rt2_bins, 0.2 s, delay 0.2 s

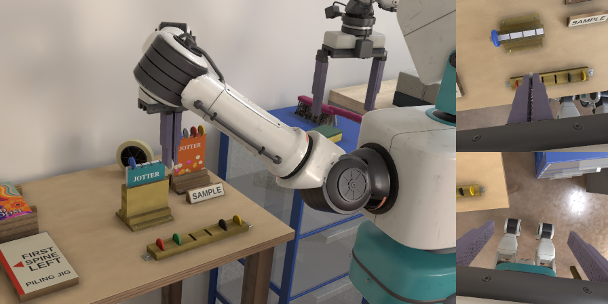R 372 14 295, 0 0 -100, 0 -100 0, 128. L 429 394 181, 0 -1 -100, 23 -97 0, 3. Base. Camera -583 712 671, 84 -37 -40, -38 -92 8

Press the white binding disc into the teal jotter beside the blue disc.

0 128 128 128 128 128 128 0 147 140 125 128 128 128 254 128 128 128
